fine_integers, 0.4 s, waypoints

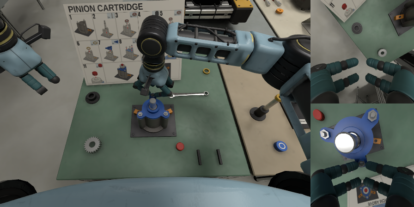R 416 -5 104, 0 0 -100, 31 95 0, 12, tips 19 -14 109, 19 14 109, -19 10 107, -19 -10 107. L 372 287 216, 0 0 -100, -60 -80 0, 14, tips 19 15 109, 19 -15 109, -19 -14 109, -19 14 109. Base. Camera 120 0 544, 49 -2 -87, -3 -100 0
41612,-465,10371,4966,31017,21,1173,1860,-1426,10919,1857,1367,10937,-1857,953,10709,-1857,-963,10723,37198,28701,21601,29765,-9975,-15,1366,1855,1497,10917,1857,-1489,10924,-1857,-1423,10862,-1857,1422,10863,0,0,0

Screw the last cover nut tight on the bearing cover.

41252,1302,10370,-11075,29386,-19,1164,1859,-1371,10916,1857,1412,10930,-1857,1376,10844,-1857,-1306,10844,37192,28677,21592,29778,-9980,-27,1352,1855,1491,10921,1857,-1534,10936,-1857,-1366,10800,-1857,1370,10804,0,-7,-1
